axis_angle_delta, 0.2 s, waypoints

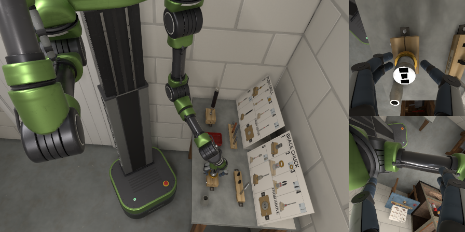R 213 -266 1704, 0 0 -100, 100 0 0, 126, tips 0 -75 146, 12 74 147, -12 74 147. L 444 264 869, -5 0 -100, 66 75 -3, 58, tips 0 38 146, 12 -37 147, -12 -37 146. Camera 796 -236 2034, -53 34 -78, 49 87 4

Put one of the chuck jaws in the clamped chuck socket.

right position: 0.0 0.0 0.0; rotation: 0.12 0.20 -0.97 0.1
left position: 0.0 -0.1 2.3; gripper: 5.8; thumb: 0.0 0.0 0.0; index: 0.0 0.0 0.0; middle: 0.0 0.0 0.0
